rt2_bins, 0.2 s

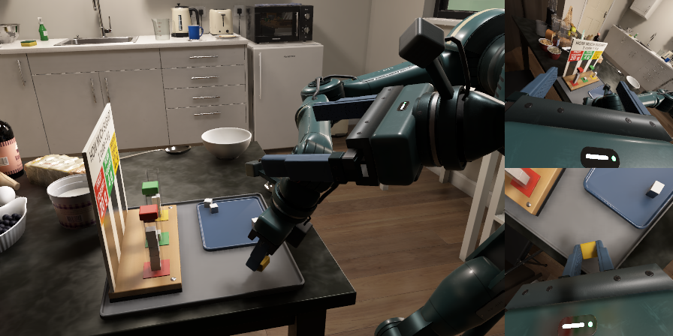R 510 -47 44, 35 -26 -90, -58 -81 0, 27. L 481 116 316, 74 -63 -22, -60 -77 20, 110. Base. Camera 572 501 454, -9 -91 -40, -99 10 -2

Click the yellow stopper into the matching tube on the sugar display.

0 140 116 156 128 127 145 219 128 128 128 128 128 128 0 128 128 128
